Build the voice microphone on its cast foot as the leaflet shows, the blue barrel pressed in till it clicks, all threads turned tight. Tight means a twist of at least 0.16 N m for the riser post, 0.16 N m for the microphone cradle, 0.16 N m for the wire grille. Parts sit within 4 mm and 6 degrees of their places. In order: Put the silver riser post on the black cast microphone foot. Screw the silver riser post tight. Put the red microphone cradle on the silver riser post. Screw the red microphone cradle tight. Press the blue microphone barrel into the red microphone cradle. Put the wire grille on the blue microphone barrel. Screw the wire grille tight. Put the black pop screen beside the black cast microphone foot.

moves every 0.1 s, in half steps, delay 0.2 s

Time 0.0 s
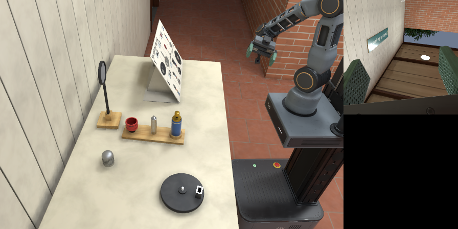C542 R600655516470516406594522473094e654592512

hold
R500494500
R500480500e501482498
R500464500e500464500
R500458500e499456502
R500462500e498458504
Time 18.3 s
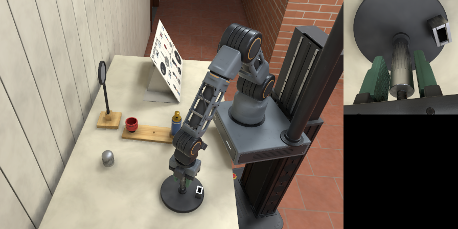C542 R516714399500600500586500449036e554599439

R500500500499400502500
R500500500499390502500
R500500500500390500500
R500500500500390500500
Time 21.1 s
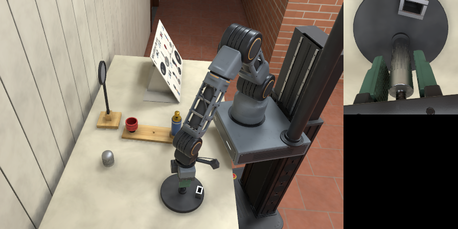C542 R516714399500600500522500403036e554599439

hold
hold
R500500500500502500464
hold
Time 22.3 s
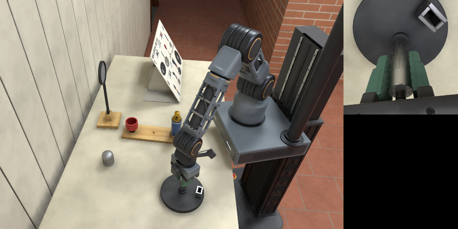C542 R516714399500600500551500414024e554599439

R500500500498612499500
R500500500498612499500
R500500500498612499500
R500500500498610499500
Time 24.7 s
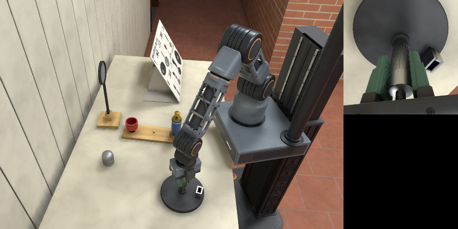C542 R516714399500600500596500528024e554599439

R499500502498584499500
R499500502498542499500
hold
hold
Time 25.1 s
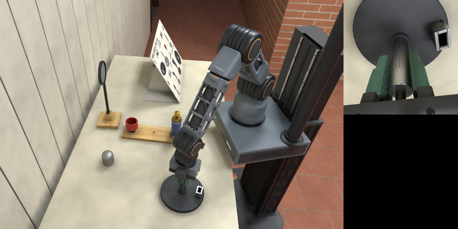C542 R516714399500600500589500454024e554600439

R499500502498498499511
hold
hold
hold
hold
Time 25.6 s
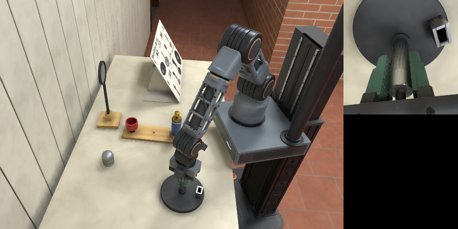C542 R516714399500600500586500449024e554600439

hold
R502500501500492500500
R502500501500454500500
R500500500499412502500
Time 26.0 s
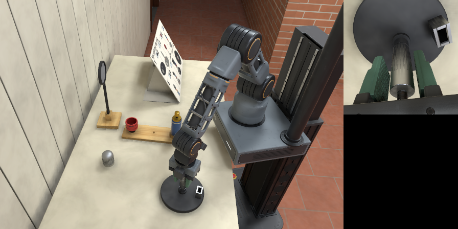C542 R516714399501600500586499450035e553599439

R500500500499392502500
R500500500500388500500
R500498500500390500500
R500500500499390502500
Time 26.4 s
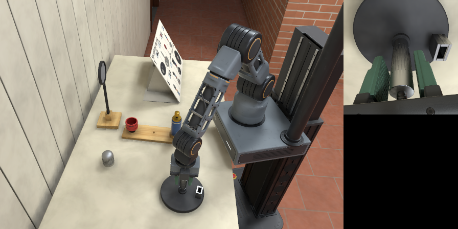C542 R516714399500600500600500502035e554599439

R500500500499390502500
R500500500502390501500
R500500500502388501500
R500500500500388500500
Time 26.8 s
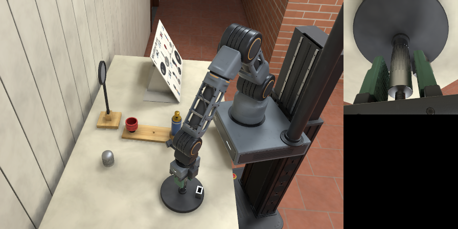C542 R516714399500600499565500576035e554599439

R500500500500390500500
R500500500500390500500
R500500500500390500500
R500500500500390500500
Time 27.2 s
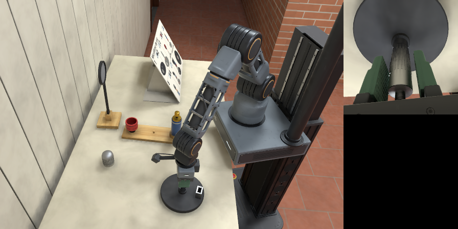C542 R516714399500600500487500599035e554599439

R499500502499390502500
R500500500499390502500
R500498500500390500500
R500500500502388501500
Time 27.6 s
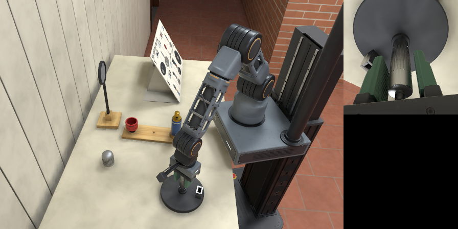C542 R516714399500600500418500557035e554599439

R500500500499388502500
R500500500500390500500
R500500500500390500500
R500500500499388502500
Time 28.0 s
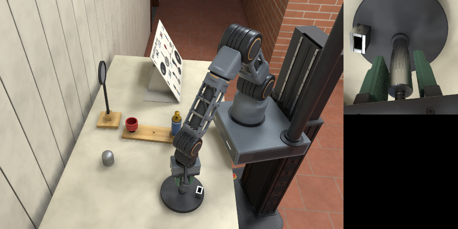C542 R516714399500600500403500477035e554599439

R500500500499390502500
R499500502502390501500
R500500500502390501500
R500500500499388502500
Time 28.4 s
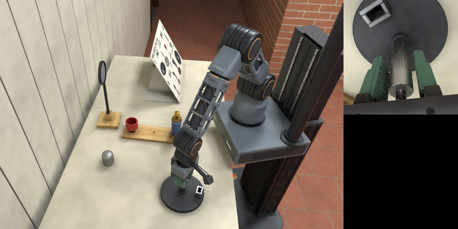C542 R516714399500600499452500412035e554599439

R500498500499390502500
R500500500500398500500
R500500500500436500500
R500500500500476500500
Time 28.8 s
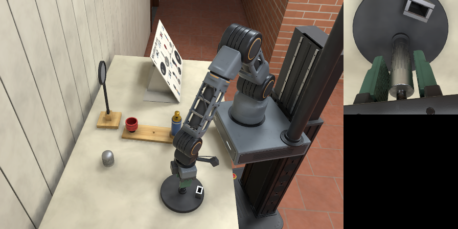C542 R516714399500600500533500405035e554599439

hold
R500500500500500500465
hold
hold
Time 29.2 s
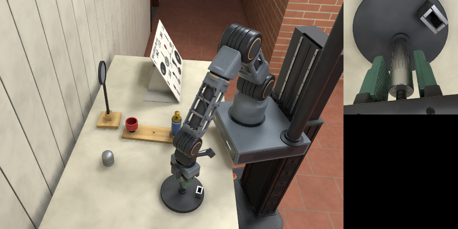C542 R516714399500600500559500419035e554599439

hold
hold
hold
R499500502500508500500
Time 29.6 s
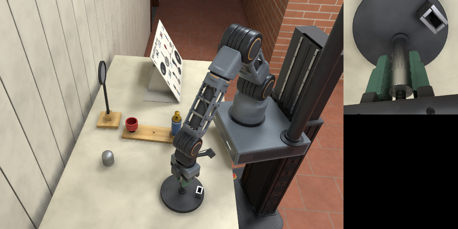C542 R516714399500600500559500419025e554599439

R499500502500548500500
R499500502498588499500
R499500502498606499500
R500500500498610499500
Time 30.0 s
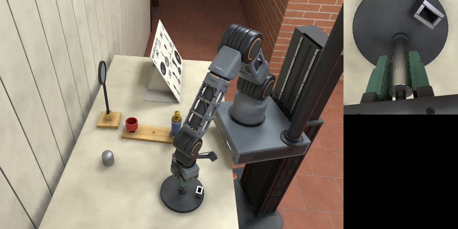C542 R516714399500600500537500407024e554599439

R500500500498612499500
R500500500498612499500
R500500500498610499500
R500500500498610499500
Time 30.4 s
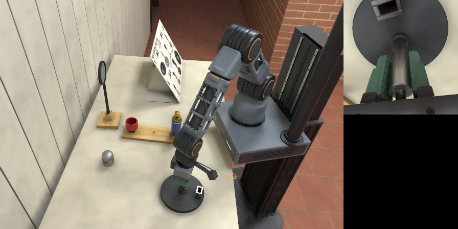C542 R516714399499600500456500410024e554599439

R500500500498610499500
R500500500498610499500
R500500500498612499500
R499500502498610499500
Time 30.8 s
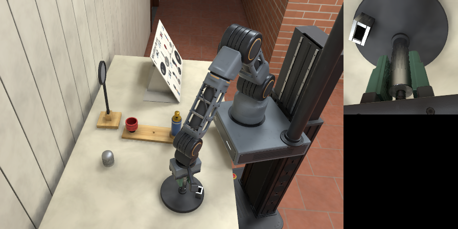C542 R516714399500600501404500472024e554599439

R499500502498610499500
R499500502498610499500
R500500500498612499500
R500500500498612499500
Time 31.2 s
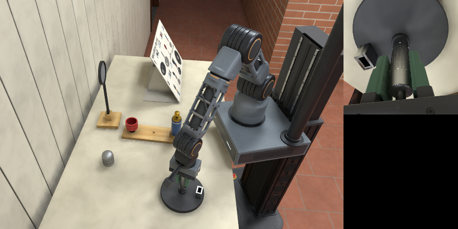C542 R516714399500600501415500552024e554600439

R500500500498610499500
R499500502498610499500
R499500502498610499500
R499500502498610499500
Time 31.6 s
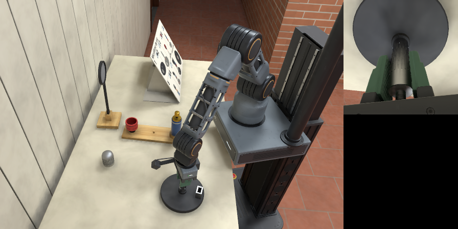C542 R516714399500600501482499598024e554600439

R499500502498610499500
R499500502498612499500
R499500502498612499500
R499500502498610499500
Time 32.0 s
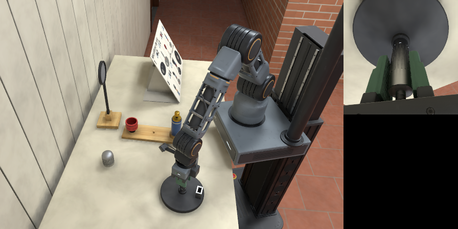C542 R516714399500600500560499580024e554600439

R499500502498610499500
R499500502498610499500
R499500502500610500500
R499500502500604500500
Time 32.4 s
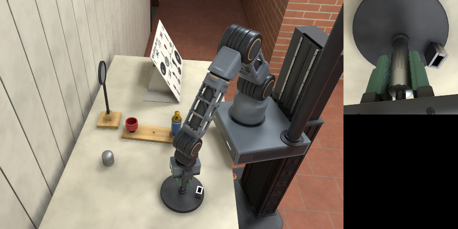C542 R516714399500600500600500508024e553600439

R499500502500564500500
R499500502500522500500
hold
hold
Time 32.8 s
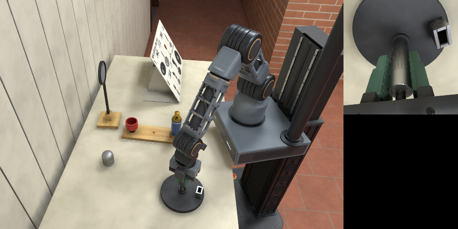C542 R516714399500600500587500451024e554600439

R499500502500500500511
hold
hold
hold
hold
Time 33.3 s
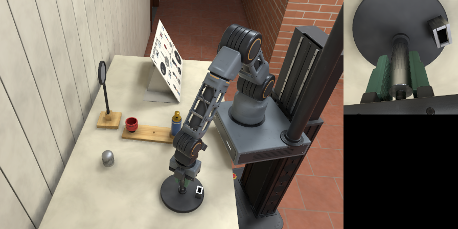C542 R516714399500600500586500450024e554600439

hold
R502500501500490500500
R502500501500452500500
R500500500500412500500
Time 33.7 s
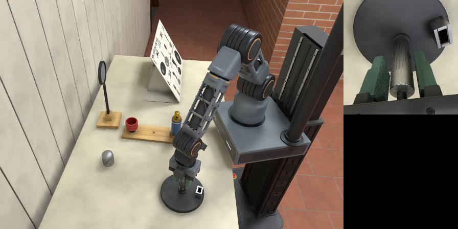C542 R516714399500600500587500451035e553600439

R500500500500394500500
R500500500500390500500
R500500500500390500500
R500500500500390500500
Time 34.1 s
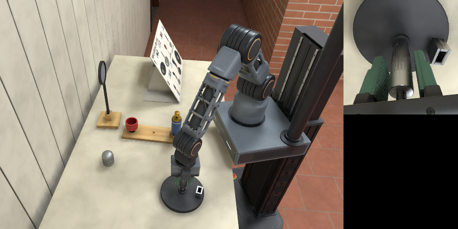C542 R516714399500600500599500513035e553600439

R500500500500390500500
R500498500500390500500
R500500500500388500500
R500500500499390502500
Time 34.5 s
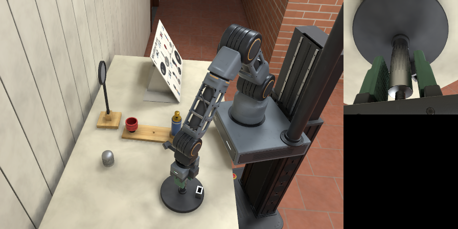C542 R516714399500600500557499582035e553600439

R500500500499390502500
R500500500500390500500
R500500500500390500500
R500500500500390500500
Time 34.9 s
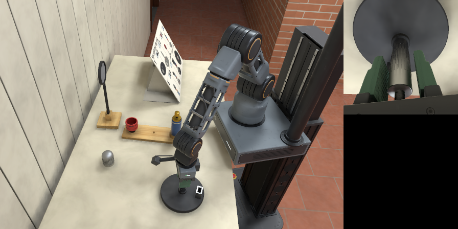C542 R516714399500600500477500597035e554599439

R500500500500390500500
R500500500500390500500
R500500500500388503500
R500498500500388503500
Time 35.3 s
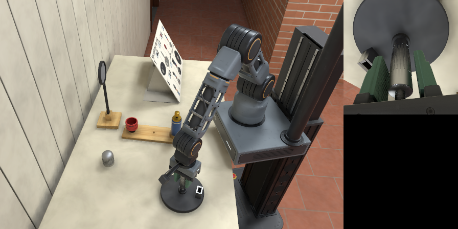C542 R516714399500600500412500548035e553600439

R500498500500390500500
R500500500500390500500
R499502502500390500500
R500500500500390500500
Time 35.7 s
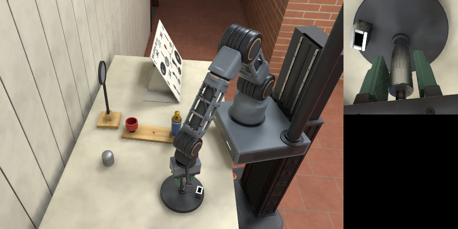C542 R516714399500600500406500467035e554599439

R500500500499390502500
R500500500499390502500
R500500500500390500500
R500500500500390500500
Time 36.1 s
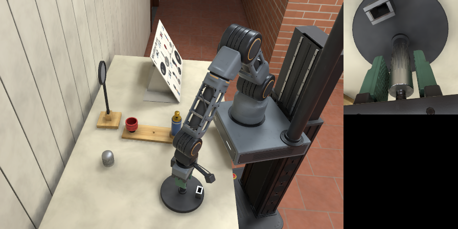C542 R516714399500600500461500408035e554600439

R500500500499390502500
R500498500499396502500
R500500500500434500500
R500500500
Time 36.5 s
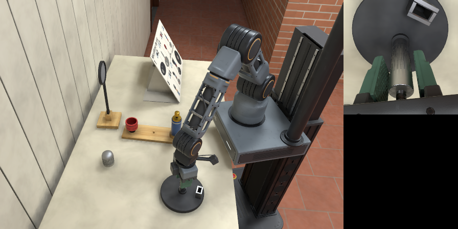C542 R516714399500600499541499409035e553600439

hold
R499500502500500500465
hold
R500500500
hold
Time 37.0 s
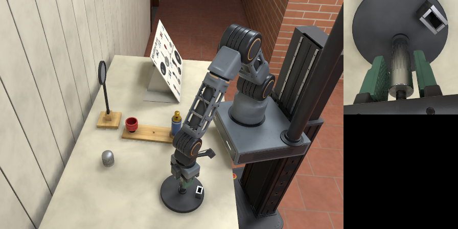C542 R516714399501600500558499419035e553600439

hold
hold
hold
hold
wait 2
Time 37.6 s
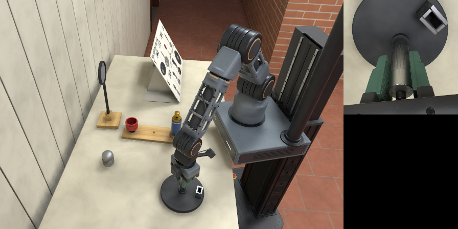C542 R516714399500600500558500418025e553600439

R500500500500508500500
R500500500500546500500
R500500500500588500500
R500500500500608500500
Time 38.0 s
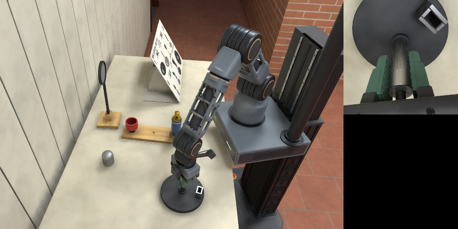C542 R516714399500600500552500415024e553600439

R499500502498610499500
R499500502498610499500
R499500502498610499500
R500500500498610499500
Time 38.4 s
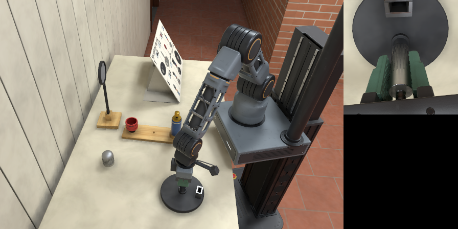C542 R516714399500600500476500403024e554600439

R500500500498610499500
R500500500498612499500
R500500500498612499500
R500500500498610499500
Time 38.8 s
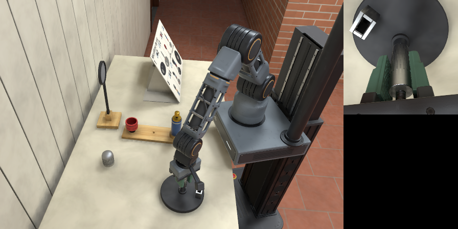C542 R516714399500600500412500453024e554600439

R499500502498610499500
R499500502498610499500
R499500502498610499500
R500500500498612499500
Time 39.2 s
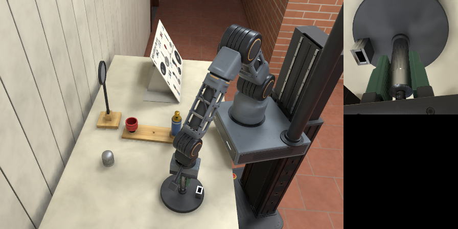C542 R516714399500600500406500534024e554600439

R500500500498612499500
R500500500498610499500
R500500500498610499500
R500500500498610499500
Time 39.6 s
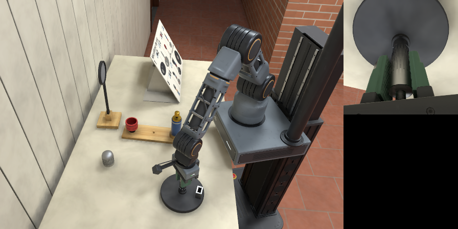C542 R516714399500600500462500593024e553600439

R500500500498610499500
R500500500498612499500
R500500500498612499500
R500500500498610499500
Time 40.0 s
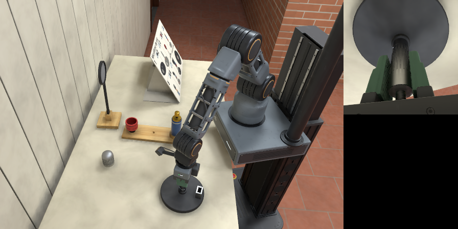C542 R516715399500600501543499590024e553600439

R500500500498610499500
R500500500498612499500
R500500500498612499500
R500500500498610499500
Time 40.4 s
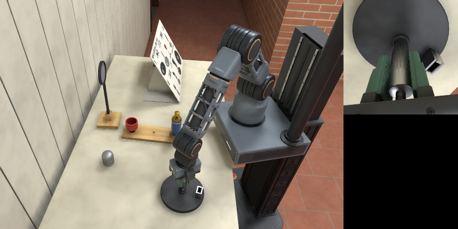C542 R516715399500600501596500529024e553600439

R500500500498602499500
R500500500498564499500
hold
R500500500498504499500
